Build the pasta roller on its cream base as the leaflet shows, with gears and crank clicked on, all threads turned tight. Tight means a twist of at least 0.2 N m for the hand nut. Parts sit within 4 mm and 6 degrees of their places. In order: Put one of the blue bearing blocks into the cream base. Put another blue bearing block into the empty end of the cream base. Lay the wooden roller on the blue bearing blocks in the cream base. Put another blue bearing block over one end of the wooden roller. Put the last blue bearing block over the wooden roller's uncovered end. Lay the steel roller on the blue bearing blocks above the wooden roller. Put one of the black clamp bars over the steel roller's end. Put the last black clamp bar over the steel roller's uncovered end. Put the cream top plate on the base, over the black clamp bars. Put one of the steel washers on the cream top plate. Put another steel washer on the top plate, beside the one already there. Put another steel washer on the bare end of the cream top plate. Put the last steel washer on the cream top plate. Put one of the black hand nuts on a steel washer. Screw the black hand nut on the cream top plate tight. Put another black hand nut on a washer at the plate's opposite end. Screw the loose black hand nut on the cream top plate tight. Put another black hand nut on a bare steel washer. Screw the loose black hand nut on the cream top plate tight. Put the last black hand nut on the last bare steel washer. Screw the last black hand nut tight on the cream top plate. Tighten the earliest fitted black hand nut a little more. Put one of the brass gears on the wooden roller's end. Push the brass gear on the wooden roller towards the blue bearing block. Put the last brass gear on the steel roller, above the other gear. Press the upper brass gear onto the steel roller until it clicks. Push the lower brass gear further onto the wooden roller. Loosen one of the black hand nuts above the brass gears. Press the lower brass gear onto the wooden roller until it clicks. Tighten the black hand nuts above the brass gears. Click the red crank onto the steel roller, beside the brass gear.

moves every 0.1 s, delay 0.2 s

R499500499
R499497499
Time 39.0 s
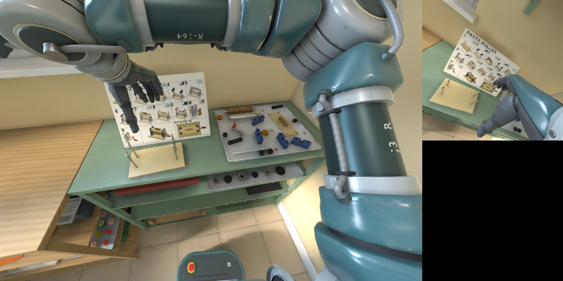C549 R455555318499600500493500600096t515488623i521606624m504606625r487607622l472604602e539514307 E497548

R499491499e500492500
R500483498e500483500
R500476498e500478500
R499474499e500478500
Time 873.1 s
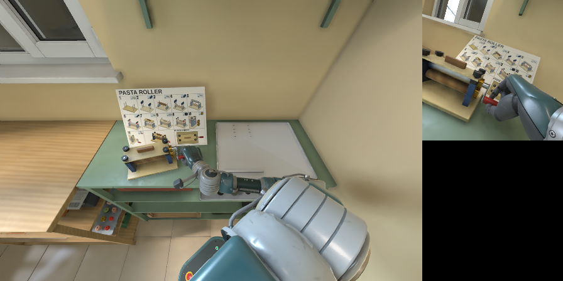C551 R465640338452577541478444580004t516534624i515561626m507545563r490543556l478542551e577619289 E461550

R498509506501500500500t500510497i501491497
R497508507502500500500t500509498i501492498
R497507507i501493498
R497506507501500501500t501507498i501495499
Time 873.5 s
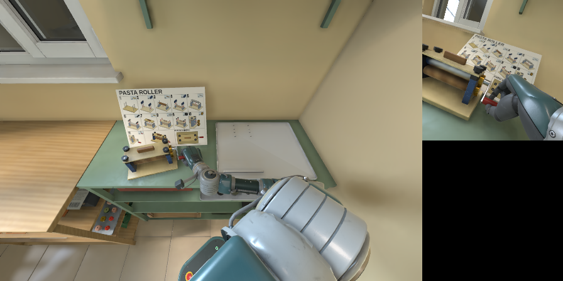C551 R465644341451576543479442579004t515533624i516560625m507545563r490543556l478542551e576620289 E461550

R498505508502500501500i500497499
R498504508t499495502i499503502m499499512r500497510l501498509
R498501505t500497501i500502500m499498511l501498508
Rt499495501i499504501m500499509l500498507
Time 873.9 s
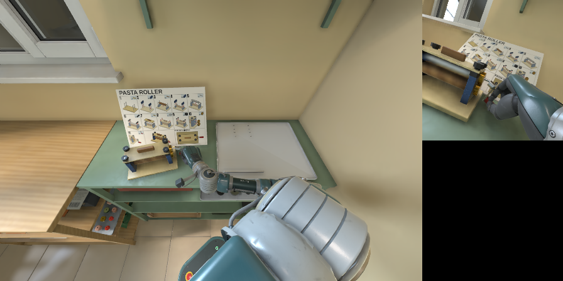C551 R464647344450575544479440577000t516541622i517554624m507545563r490543556l478541551e575621288 E461550

R500500499t500498501i500502501l500500502
Rt500499501
R500499499
hold
hold
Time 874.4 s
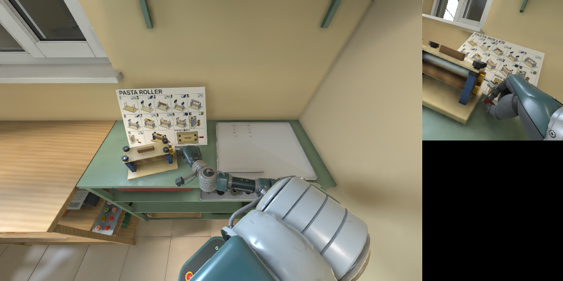C551 R464648346450575544479440577000t515536624i516558626m507543574r490540566l479539560e574621288 E461550

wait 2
R500499499499500500500
R503497500495503502500t500494500i499505500
R505495501490506503500t500489500i499510500
R505496502487507503500
R502498504487508503500
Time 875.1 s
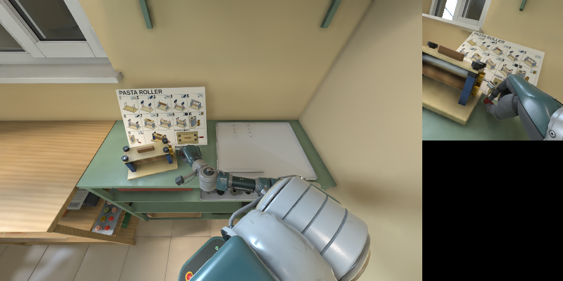C551 R464647346450575543481442579001t515535625i516559626m507543574r490540566l479539560e574621289 E461550

R500499505488508503500
R498500505488507504500
R498501505488507504500
R498501505489507503500e492501508
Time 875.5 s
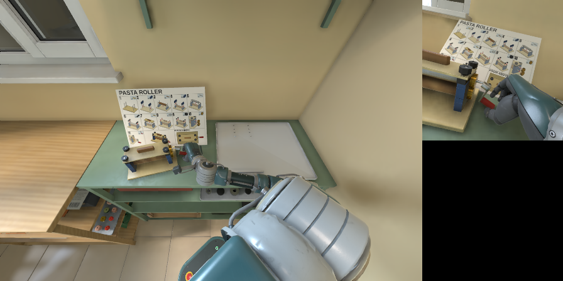C551 R465646348451580534493458590015t515526624i515568626m507543574r490540566l479539560e572622290 E461550

R499500503493504501500e495499507
hold
R500499499500500500500
hold
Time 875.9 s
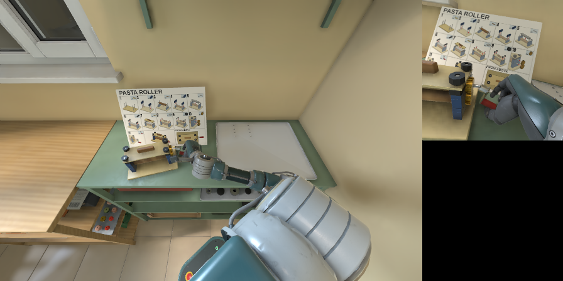C551 R464647350449582526503472596015t515525624i515568626m507543574r490540566l479539560e569623293 E461550

hold
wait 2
R498503500
R495506501
R494507502
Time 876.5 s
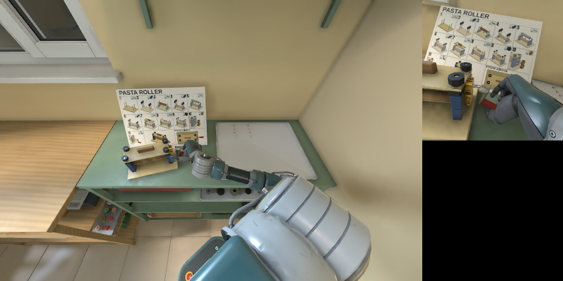C551 R464647350449582525503472596015t515525624i515568626m507543574r490540566l479539560e568623293 E461550

R494507502t500501500i500499500
R494507502500501499500
R495506502
R497504501
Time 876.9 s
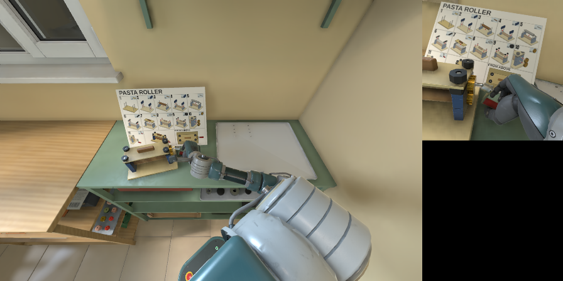C551 R462650351450583525503472596015t515526624i515568626m507543574r490540566l479539560e566624292 E461550

hold
hold
Rt500503500i500495500
Rt500505500i500493500
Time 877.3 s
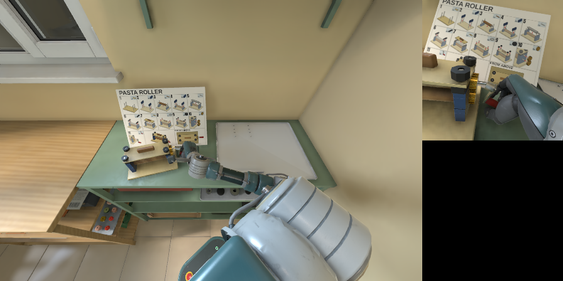C551 R461652352450583526504472596014t515526624i515567626m507543574r490540566l479539560e564626292 E461550

Rt500505500i500493500
Rt500505500i501494499
Rt500501500
Rt501509497i502489496m500500499r500500499l500500499
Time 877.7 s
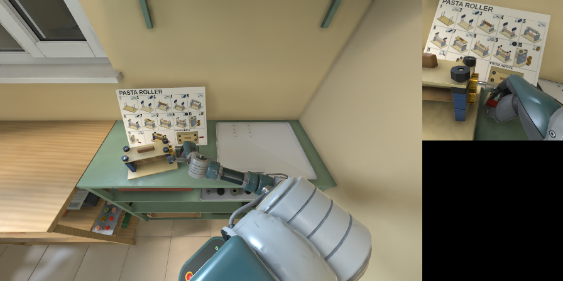C551 R461652352450583526504472596007t515530625i515561626m507543574r490540566l479539560e564626292 E461550

Rt502518494i503481493m500500497r500500497l500500497
Rt503524491i504477490l501500497
Ri504478491m500500497r500500497
Rm500500497r500500497l501501498
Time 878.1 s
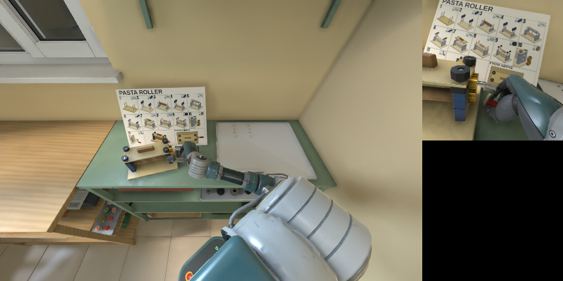C551 R461652352451583526504472596005t515531624i516558625m507543572r490540564l478539558e564626292 E461550

Rm500500497l501500498
Rm500500497r500500497l500500498
Rm500500497l500500498
Rm500500497r500501497l500500498
hold
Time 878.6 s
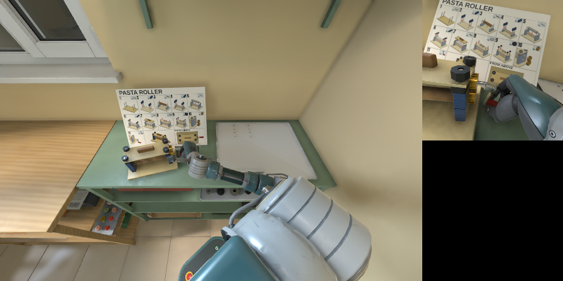C551 R461652352451583526504472596004t515532624i516559625m507544568r490540560l479540554e564626292 E461550

R500499499500499499500m500500497r500501498l500501498
R503497499499498496500
R507495500498496492500
R508494500498495490500m500501499r499501499l500501499
R507494500498495489500
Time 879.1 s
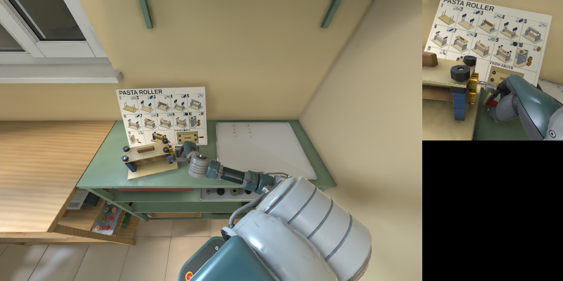C551 R462652352452584524502473596004t515532624i516559625m507544564r490541557l479541552e564625293 E461550

R506495500498496489500
R505495500498496490500r500502499
R505494499498495490500e501487516
R505495499498495490500e501488516
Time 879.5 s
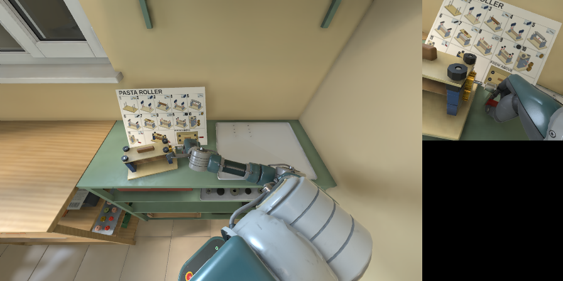C551 R465650352464591519491476597005t515532624i516559625m507545563r490542556l478542551e566620300 E461550

R503497500
hold
R500498499500500499500
hold
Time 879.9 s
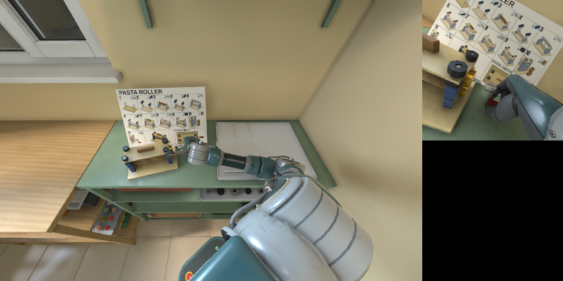C551 R467648352475596515483480597005t515532624i516559625m507545563r490543556l478542551e565616305 E461550

R500499498500500500500
hold
hold
hold
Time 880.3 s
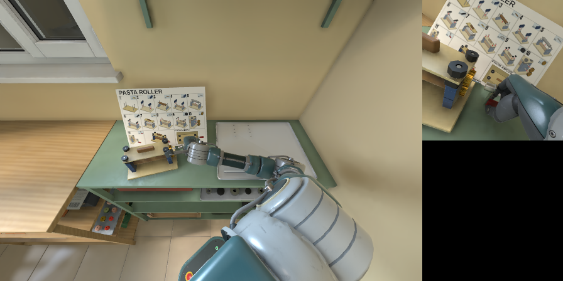C551 R467648352475596515482481597005t515532624i516559625m507545563r490543556l478542551e565616305 E461550

R498499499
R496499498
R495498498
R494498497
R494498497
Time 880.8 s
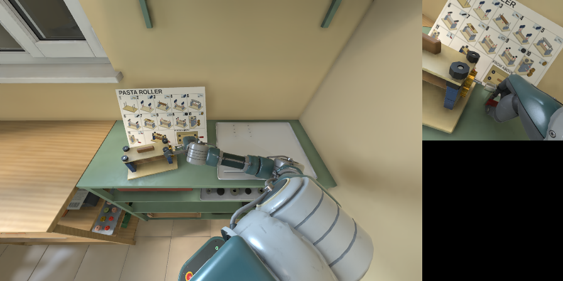C551 R466648352475596515482481597005t515532624i516559625m507545563r490543556l478542551e565616305 E461550

R496499498
R497499499
R498500499
R498500499
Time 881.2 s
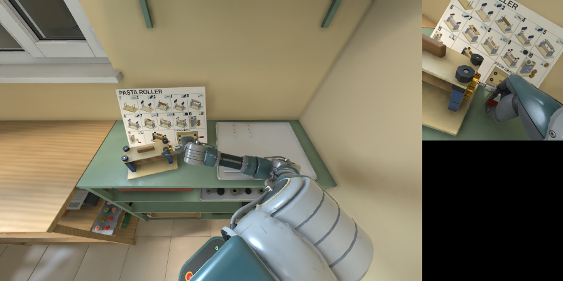C551 R464648352475596514483481597005t515532624i516559625m507545563r490543556l478542551e562618305 E461550

R499500500
R499500500
R499500500
R498500499
